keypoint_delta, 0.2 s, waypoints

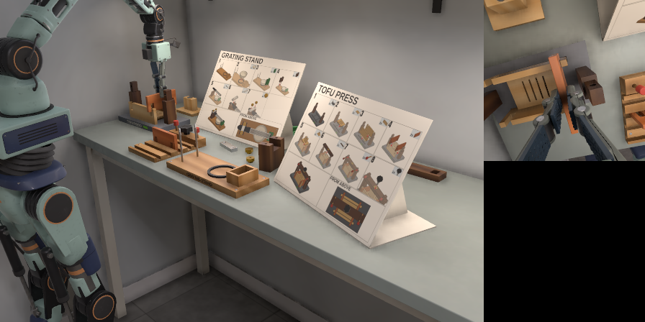R -324 478 1930, 1 100 0, 70 -1 -72, 11. Base. Camera 612, -2 37 93, 100 5 0

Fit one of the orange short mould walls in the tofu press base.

R500505500507500492493500508
